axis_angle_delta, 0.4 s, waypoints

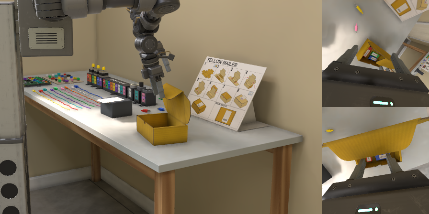R 467 21 181, 25 4 -97, 17 -99 0, 59. L 504 204 232, 31 -33 -89, 53 -72 45, 96. Base. Camera 115 -1924 595, 18 96 -23, 98 -18 1

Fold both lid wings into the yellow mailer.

right position: 0.7 -5.4 7.0; rotation: 0.50 -0.18 -0.85 13.5; gripper: 9.6
left position: 1.9 0.5 -1.3; rotation: -0.08 -0.26 0.96 17.3
base: 0.0 0.0 0.0
